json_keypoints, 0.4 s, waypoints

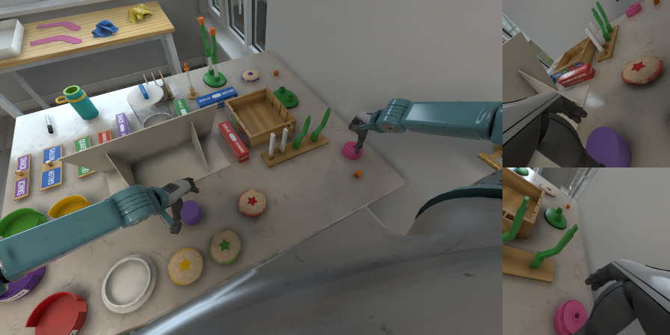R 387 -599 990, 0 1 -100, 82 -57 0, 96, tips 15 -9 124, 21 103 125, 4 102 125. L 426 8 960, 0 0 -100, -70 71 0, 95, tips 15 8 124, 21 -102 125, 4 -102 125. Base. Camera 82 -33 1569, 51 -26 -82, -46 -89 0
{"right": {"points": [386.5, -599.4, 1109.5, 338.8, -565.7, 989.7, 434.4, -631.5, 989.4], "thumb": [15.0, -8.7, 123.8], "index": [21.5, 102.5, 125.3], "middle": [3.8, 102.3, 125.2]}, "left": {"points": [426.0, 7.4, 1080.4, 385.4, 48.6, 960.4, 466.6, -33.5, 960.4], "thumb": [14.8, 8.4, 124.2], "index": [21.2, -102.1, 125.4], "middle": [3.9, -102.1, 125.1]}, "base": [0.0, 0.0, 0.000]}

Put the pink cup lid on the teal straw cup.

{"right": {"points": [391.2, -637.9, 1070.6, 351.9, -595.2, 950.7, 431.2, -679.9, 950.6], "thumb": [15.1, -8.2, 123.7], "index": [21.4, 102.4, 124.8], "middle": [3.9, 102.5, 125.2]}, "left": {"points": [426.2, 7.2, 1080.9, 385.4, 48.0, 960.9, 466.8, -33.7, 960.9], "thumb": [14.9, 7.7, 124.6], "index": [21.1, -101.9, 125.4], "middle": [3.9, -102.3, 125.1]}, "base": [-0.1, 0.2, 0.000]}
